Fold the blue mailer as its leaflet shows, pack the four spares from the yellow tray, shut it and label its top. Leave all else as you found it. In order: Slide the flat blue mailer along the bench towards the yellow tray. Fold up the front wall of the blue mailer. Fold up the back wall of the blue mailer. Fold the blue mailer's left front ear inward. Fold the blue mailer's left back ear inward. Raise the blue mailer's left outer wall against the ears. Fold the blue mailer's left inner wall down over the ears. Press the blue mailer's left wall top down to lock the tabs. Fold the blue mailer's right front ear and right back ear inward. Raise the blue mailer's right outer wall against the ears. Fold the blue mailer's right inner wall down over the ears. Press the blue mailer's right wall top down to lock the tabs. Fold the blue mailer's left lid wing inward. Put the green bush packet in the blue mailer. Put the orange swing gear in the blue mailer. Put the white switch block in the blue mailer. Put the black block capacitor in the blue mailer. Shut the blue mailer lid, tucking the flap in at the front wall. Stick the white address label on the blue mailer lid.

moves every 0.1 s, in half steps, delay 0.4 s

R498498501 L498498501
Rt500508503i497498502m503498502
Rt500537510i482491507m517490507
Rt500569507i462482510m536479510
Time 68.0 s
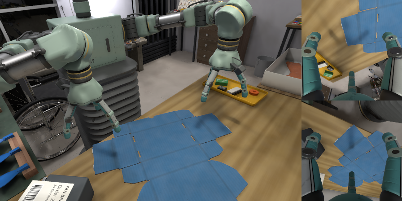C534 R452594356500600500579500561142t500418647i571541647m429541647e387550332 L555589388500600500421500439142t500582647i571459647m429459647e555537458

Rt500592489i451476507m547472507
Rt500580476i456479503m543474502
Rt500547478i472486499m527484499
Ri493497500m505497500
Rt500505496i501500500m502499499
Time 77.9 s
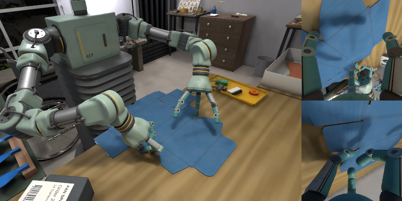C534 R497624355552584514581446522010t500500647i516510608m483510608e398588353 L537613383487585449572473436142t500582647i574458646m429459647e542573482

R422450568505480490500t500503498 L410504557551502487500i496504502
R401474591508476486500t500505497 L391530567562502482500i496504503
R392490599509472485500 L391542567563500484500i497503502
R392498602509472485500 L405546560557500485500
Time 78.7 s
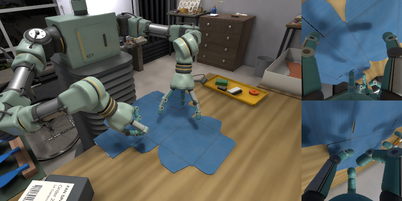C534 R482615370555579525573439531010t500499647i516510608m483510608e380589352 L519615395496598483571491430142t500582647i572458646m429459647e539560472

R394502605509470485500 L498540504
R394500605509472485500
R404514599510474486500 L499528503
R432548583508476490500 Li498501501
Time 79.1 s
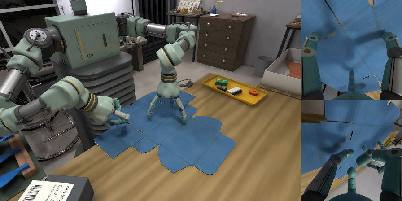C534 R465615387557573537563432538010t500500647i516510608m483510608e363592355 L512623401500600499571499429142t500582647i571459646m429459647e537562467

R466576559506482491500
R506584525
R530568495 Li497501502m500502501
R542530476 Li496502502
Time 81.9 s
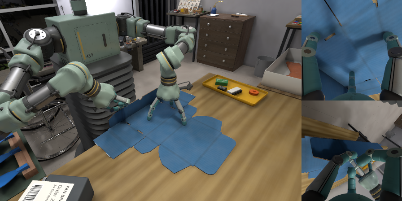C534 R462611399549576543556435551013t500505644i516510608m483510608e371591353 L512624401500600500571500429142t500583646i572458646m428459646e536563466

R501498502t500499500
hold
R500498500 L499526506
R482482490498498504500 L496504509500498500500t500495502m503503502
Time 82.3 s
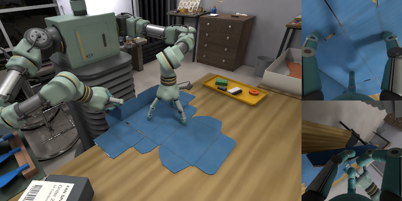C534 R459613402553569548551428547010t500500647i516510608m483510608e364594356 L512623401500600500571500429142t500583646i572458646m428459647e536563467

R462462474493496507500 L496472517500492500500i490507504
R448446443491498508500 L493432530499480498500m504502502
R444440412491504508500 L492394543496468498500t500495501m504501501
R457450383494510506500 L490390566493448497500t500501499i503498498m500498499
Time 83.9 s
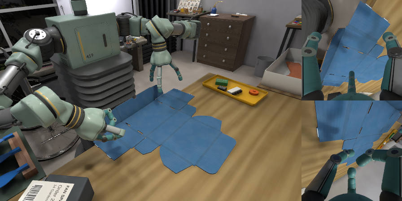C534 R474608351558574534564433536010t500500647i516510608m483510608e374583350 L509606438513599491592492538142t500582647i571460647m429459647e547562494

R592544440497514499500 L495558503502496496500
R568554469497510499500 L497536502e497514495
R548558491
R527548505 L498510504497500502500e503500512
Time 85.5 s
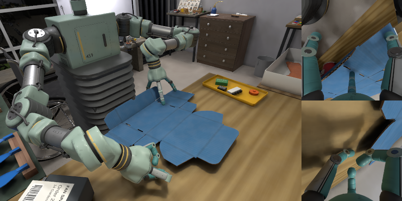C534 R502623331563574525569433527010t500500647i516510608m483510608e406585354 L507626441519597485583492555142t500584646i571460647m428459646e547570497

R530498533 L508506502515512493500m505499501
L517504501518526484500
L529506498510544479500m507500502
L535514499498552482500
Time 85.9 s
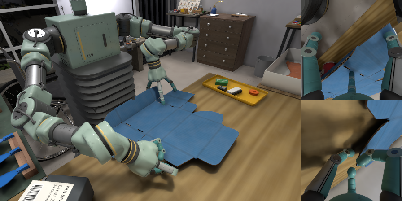C534 R508623337562574525569433527010t500500647i516510608m483510608e409586356 L507626441519597485583492555142t500583646i571460647m428458646e547570497

Rt500501499 L527530505487542491500t500501500m508500503
R498484504t500502499 L516538506487526499500t500504498
R496454505501496497500 L504534507492512503500t500505498
R494422506502490496500 Lm510497503
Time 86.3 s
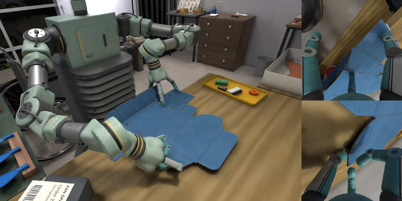C534 R510623339563574525569433527010t500499647i516510608m483510608e411586356 L511626440527595485590481540142t500577649i571460647m427459646e547566496

R489392512503484493500 L503526505m510496503
R480378520505482492500t500502499
R465376531505480490500t500503499 Lt500498501
R450382544506480487500 Lt500497501m510494502
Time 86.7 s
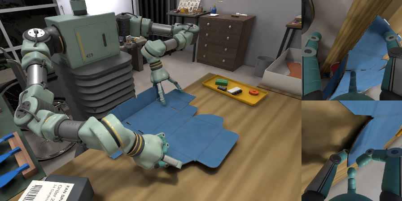C534 R509618340563573526568432528010t500499647i516510608m483510608e410584355 L512628440529592474593480532142t500584646i571460647m426464646e548568502

R438394558508480486500t500504498
R426410570509484485500t500505497 Lm511493502
R417428578512486485500t500505497 L502524506t500496502
R410448585512486485500t500505497 Lm512492502
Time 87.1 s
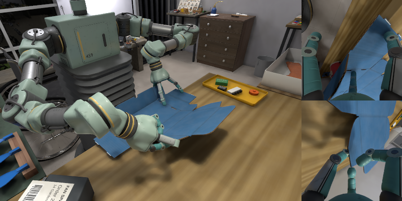C534 R504597345564568535560427534011t500498648i516510608m483510608e406577352 L513628440529592473593480532142t500584645i571460647m426464646e548569503

R406466590512486485500t500505497 Lt500495503
R404488591512484485500e407554509 Lm512491503
R402512588512484485500 Lt500494503m512490502
R405540581512484485500t500504498 Lm512489502
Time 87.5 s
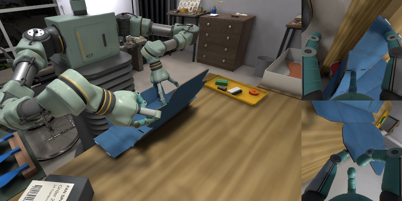C534 R492586356566562543552421534010t500499647i516510608m483510608e392578349 L513628440529592473593480532142t500584645i571460647m426464646e548569503

R412564570510486489500 Lt500494502m513489501
R421580559507486493500 Lt500494502m513488501
R436582545503490498500t500501500 Lt500493502m513488501
R451578535t500498501 Lm512488501
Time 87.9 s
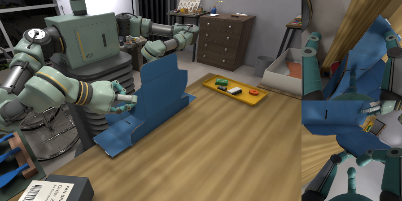C534 R477587370567553551542415533011t500502645i516510608m483510608e376587351 L513628440529592472593480532142t500584646i571460647m428462647e548569503

R463570531t500497502 Lm512488501
R473562536t500496502 Lt500493503
R484552546t500495502 Lm512488501
R499532548t500495502
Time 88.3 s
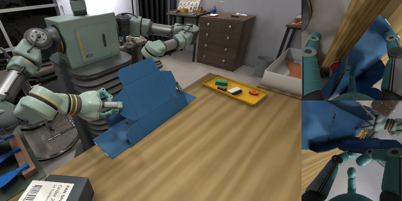C534 R465599378566550557537413533013t500505644i516510608m483510608e362595357 L513628440529592472593480532142t500583646i571460647m429460647e548569503

R521496534t500494503 Lt500493503m512488500
R542462514t500494503
R558438494 Lm512487500
R569430482t500497502 Lt500492503m511487500
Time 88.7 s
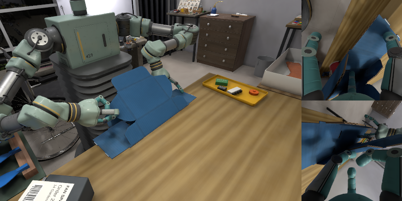C534 R462608384566550557537413533011t500503645i516510608m483510608e357599360 L513628440529591472593480532142t500583646i571460647m429460647e548569503

R576432471
R582438465t500499501
R582448462 Lt500492502
R584460461t500500501
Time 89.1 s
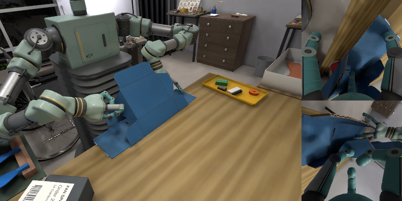C534 R468601385565550557537413533011t500498647i516510608m483510608e365597357 L513628440529591472592480533142t500583647i571460647m429459647e548569503

R582470458
R562480449497500502500t500501500
R513488428494500506500 Lt500492503
R461500411486498516500t500501499
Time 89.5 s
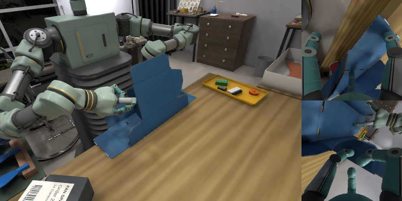C534 R482593377565550557538413533011t500498648i516510608m483510608e379593354 L513628440529591472592480533142t500582646i571460647m429459647e548569503

R423516409478496528500t500502499
R411534426470492543500
R416548454463490554500 Lm510489500
R425556474460488561500
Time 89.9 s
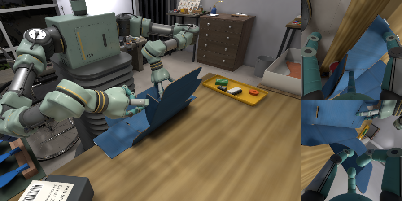C534 R485591368563553556540415535010t500499648i516510608m483510608e385587351 L514628440529591472592480533142t500582646i571460647m429458647e548568503

R431560489457486563500
R435560494459486562500
R437560495460486561500
R447550495465490553500 Lt500492503
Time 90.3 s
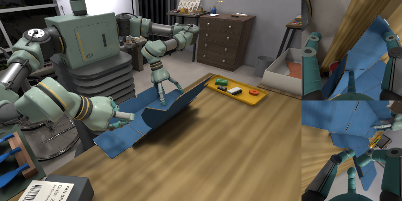C534 R471599358544576547557436551010t500500647i516510608m483509608e381575348 L513628440529592472592480533142t500582646i571460647m429459647e548569503

R465532496476492537500
hold
hold
Lt500492504
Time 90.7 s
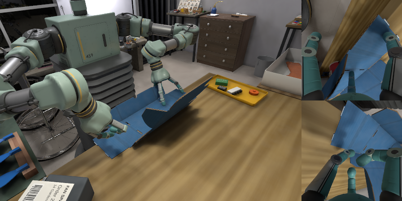C534 R459610356509595529569473567010t500500647i516510608m483509608e384566346 L513628440529592472592480533142t500582646i571460647m429459647e548568503

hold
Lm510490500
Lt500492503
R504500502
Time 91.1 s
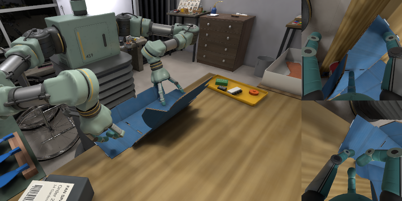C534 R457612356504597526570479569010t500500647i516510608m483510608e386564346 L513628440529592472592480533142t500582647i571460647m429459647e548568503

R506500501 Lm509490501
Lt500492502
hold
hold
hold
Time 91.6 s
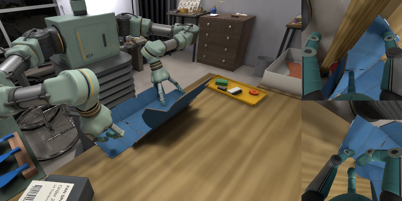C534 R457612356504597526570479569010t500500647i516510608m483510608e386564346 L513628440530591473592480533142t500582647i571460647m429459646e548568503

Rt500488504i504502509m497502509
Rt500454508i523513529m478513529
Rt500416496i556532532m444532532
Rt500408478i572541512m428542512 Lm509491500
Rm443533495
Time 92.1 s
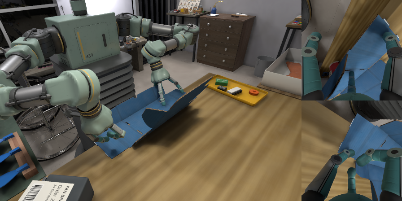C534 R458612356504597526570479569011t500498648i517510610m483510609e386564346 L513628440529592472592480532142t500582647i571460647m429459647e548568503

Rt500467479i532519486m468519486
Ri512507491m488507491
hold
Lt500493503
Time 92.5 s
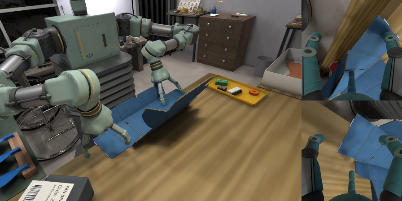C534 R458612356504597526570479569142t500403637i583548637m417548637e386564346 L513628440530592473592480532142t500582646i571460647m429459646e548568503

R513506518500502500500
R532516539500504500500 Lm509491501
R550522561500504500500
R560520573
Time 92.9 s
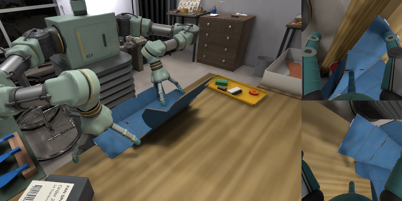C534 R458612356504597526570479569142t500391627i594554630m406555629e386564346 L513628440530592473592480532142t500582646i571460647m429459646e548568503

R543512572
R517504568 Lt500493502
R489500557
R471500551
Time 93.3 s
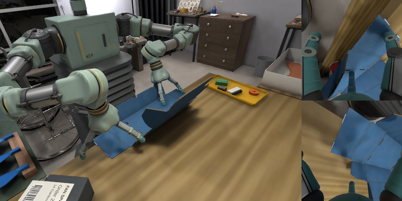C534 R465615365504597526571479567142t500391627i594554630m406555629e392567347 L513628440529592473592480532142t500582647i571460647m429459647e548568503

R467510542495498496500
R474522533488498489500m501503500
R490532518483496485500m502503500e474534504
R503536505483496485500m503503501
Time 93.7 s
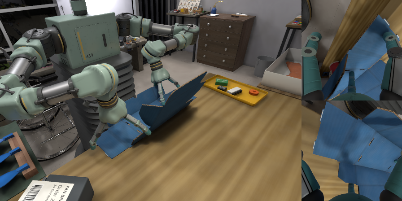C534 R464615373506597525572479566142t500391627i594554630m403553628e394570348 L513628440529592472593480532142t500583646i571460647m429459647e548568503

R511528498486496490500m505503503
Rm505503502 Lt500492503
Rm506503503
R506512501m507502504
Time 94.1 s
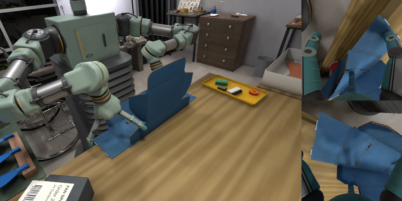C534 R463618375517597516570477568142t500391627i595554629m401554627e388574348 L513628440529592472593480532142t500583646i571460647m429459647e548569503

hold
Ri497500502m506502503
Ri496501503
hold
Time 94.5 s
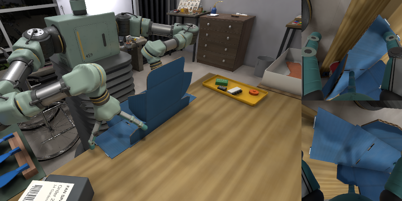C534 R463619375519597515569476568142t500391627i598555627m403555628e387576348 L513628440529592472593480532142t500583646i571460647m429459647e548569503

R505510504t500505504i496500503m501500501 Lt500491504
R511504510499504506500i496499503m499499500
R520500516499508506500t500505504 Lm510490500
R529496520500514504500t500505505m500499500 Lt500491503
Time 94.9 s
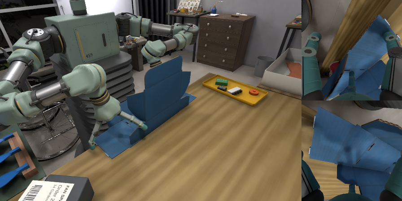C534 R463619375519597515569476569142t500391627i599556625m406556629e387576348 L513628440529592472593480532142t500583646i571460647m429459647e548569503

R534494521499516503500t500505504
R534492521500518500500t500501500i495503502m502500501
R529494520502516499500t500503501i492499506m505498505
R520500513506510494500m505498504 Lt500492503m510490501
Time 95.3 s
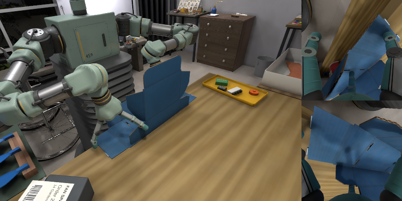C534 R465619376517597516570476567142t500397632i599552627m404555628e389576348 L513628440529592473592480532142t500583647i571460647m429459646e548569503

R513508509508506490500t500504502i493498505m507497505
R506516506510502486500t500503502
R505518504510500486500i495499503 L496524509
R502518503 L497514507m510490501
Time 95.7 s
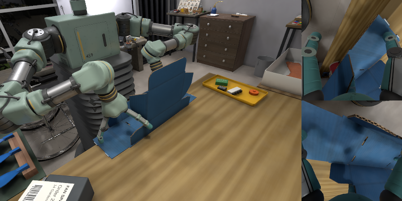C534 R470618379520597516576474560142t500401634i593552631m407552631e393578349 L513628440530592473592480532142t500582647i571460647m429459646e548568503

R501520502506500494500m503500502 L497502507
Ri497500502 L497490507
L496482505t500494502
L493482504m509494501
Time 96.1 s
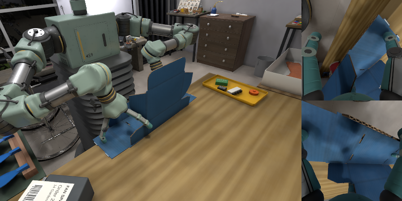C534 R471618380525595520574468559142t500400633i590550634m411550634e391580350 L513628440529592473593480532142t500582647i571460647m429459646e548568503

Lt500498501m508495501
Lt500502499m504498501
L500496500t500505498m494507500
Lt500505498m491510500
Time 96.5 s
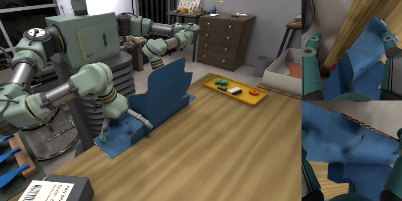C534 R471618380525595519575469558142t500400633i590550634m412551634e391580350 L513626441526593476593482531142t500576649i571460647m437450647e548567503

Lm491509499
R498516501504500495500 Lt500502499
R498514501502500499500
R498510501498500501500
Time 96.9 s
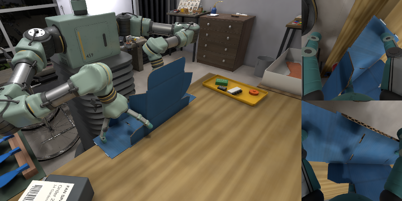C534 R471618380525595519575469559142t500400634i590550634m412551634e391580350 L513625441525594476594483530142t500580648i571460647m434455648e548566504

R499506503496498505500
R499504503494498506500
R499500503492498510500 L498498501
R499500503494500506500t500501501
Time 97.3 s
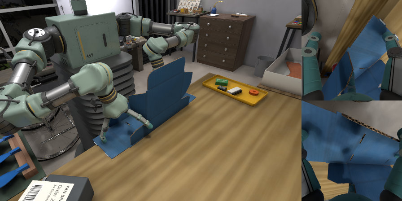C534 R471618379523596518575470559142t500401634i590550634m411551634e392580350 L513625441525594476594483530142t500582647i571460647m429459647e548566504

R499504503498500501500
R498506501502500496500
hold
hold
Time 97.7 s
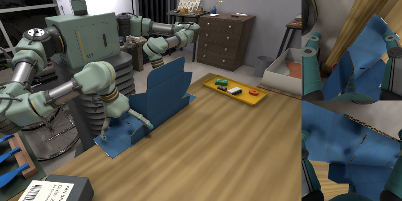C534 R471618380520597516576475560142t500404636i590552633m411552634e394578349 L513625441525594476594483530142t500582647i571460647m429459647e548566504

Rm502498502
R498498501500500500500
hold
hold
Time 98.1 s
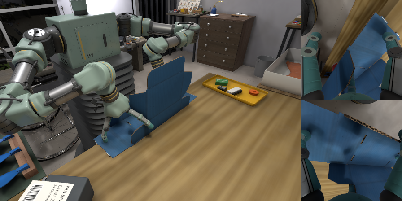C534 R471618380522596517575472560142t500404637i590552633m411552634e393579350 L513625441525594476594483530142t500582647i571460647m429459647e548566504

Rt500502502i495497504m504498503
Rt500502501
hold
Ri496498503
hold
R497504499499500498500
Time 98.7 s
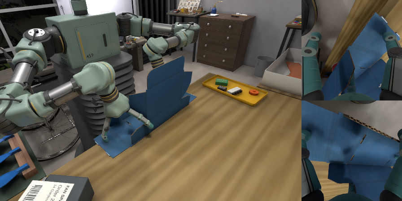C534 R471618380522596518575472560142t500405638i589551634m412551635e393579350 L513625441525594476594483530142t500582647i571460647m429459647e548566504

R494510499501502497500 L497496502
R492514498503502493500
R492518498506502491500
R494518499508500490500 L498498501
R494520499
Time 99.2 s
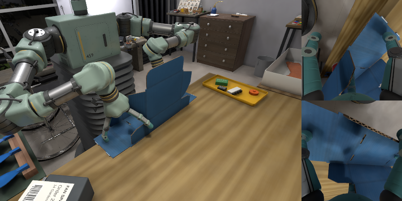C534 R471618380523596518575471560142t500406638i588551634m413550635e393579350 L513625441525594476594483530142t500582647i571460647m429459647e548566504

hold
Rt500502503i495497503m503498502
hold
hold
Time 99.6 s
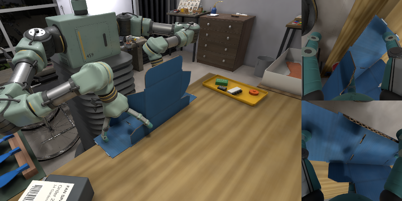C534 R471618380524595518574470560142t500405637i588551635m414550636e392580350 L513625441525594476594483530142t500582647i571460647m429459647e548566504

hold
hold
L497498495
L496498493
hold
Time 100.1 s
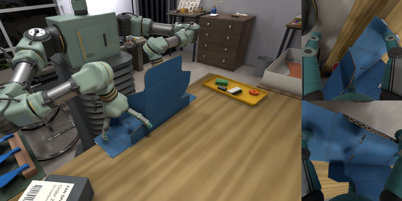C534 R471618380523596517575471560142t500406638i586550635m415549637e392579350 L513625441525594476594483530142t500582647i571460647m429459647e548566504

hold
hold
Rt500499500i499499501m500500499 L500494500t500499500m501501500
Ri501500500m499501499 L507476507t500490500i492504500m508505500
Rt500498499m498501498 L516452518t500488500i490505500m510506500
